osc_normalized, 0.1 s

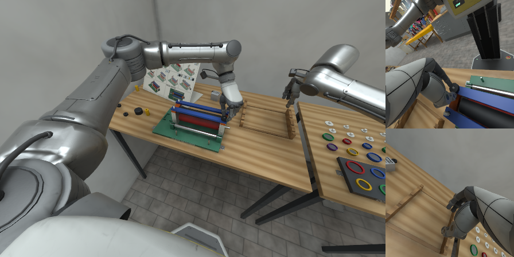R 758 -197 181, 0 0 -100, 100 0 0, 50, tips 13 18 134, 25 84 135, 6 84 135, -11 84 131. L 594 44 141, 0 -1 -100, 71 70 -1, 9, tips 16 -32 133, 17 -65 135, 7 -49 67, -11 -46 60. Base. Camera 132 27 541, 63 24 -73, 35 -94 0

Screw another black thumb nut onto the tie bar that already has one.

[0.000, 0.000, 0.000, 0.000, 0.000, 0.000, 0.04, 0.000, 0.000, 0.000, 0.000, 0.000, 0.000, 0.000, 0.000, 0.000, 0.000, 0.000, 0.000, 0.000, 0.000, 0.000, 0.000, 0.000, 0.000, 0.84, 0.000, 0.020, 0.000, 0.000, -0.020, 0.000, 0.000, 0.000, 0.000, 0.000, 0.000, 0.000, 0.000, 0.000, 0.000]
